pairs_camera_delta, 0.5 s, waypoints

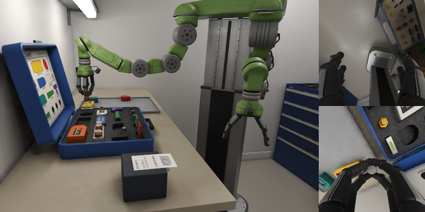R -395 -72 1179, -3 96 26, -28 24 -93, 0, tips 19 -5 147, 18 6 147, -18 5 147, -18 -6 147. L 327 120 829, -3 97 26, -93 -12 35, 126, tips 18 74 147, 18 -74 147, -18 -74 147, -18 74 147. Base. Camera 1225, 3 -97 -26

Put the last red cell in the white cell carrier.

R: position x=+79 y=+19 z=-184 rotation rx=+0.1 ry=-12.7 rz=-3.7 grip=+1 thumb thumb_x=+0 thumb_y=+10 thumb_z=-4 index index_x=+0 index_y=-15 index_z=-7 middle middle_x=+0 middle_y=-15 middle_z=-7 ring ring_x=+0 ring_y=+14 ring_z=-7 | L: position x=+0 y=+0 z=+0 rotation rx=+0.0 ry=+0.0 rz=+0.1 | base forward=+0 left=+0 turn_left=+0.0
